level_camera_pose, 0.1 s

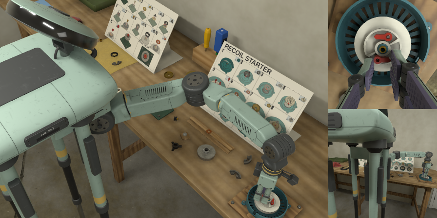R 333 1096 680, 0 100 0, -42 0 -91, 24. Base. Camera 1163, 0 71 70, 100 0 0
R583774420500600500458500409024 B500500500

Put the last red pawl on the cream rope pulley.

R583774420500600500458500409034
